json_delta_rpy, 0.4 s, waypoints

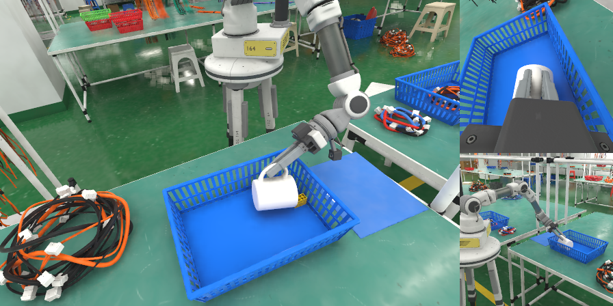R 588 246 100, 61 -64 -46, -79 -44 -42, 14. Camera 1003 325 510, -71 -31 -64, -33 94 -8

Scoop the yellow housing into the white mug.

{"arm": {"position": {"x": 32.2, "y": -31.0, "z": 10.0}, "rotation": {"roll": 8.2, "pitch": 6.9, "yaw": 5.7}, "grip": 0.00}}
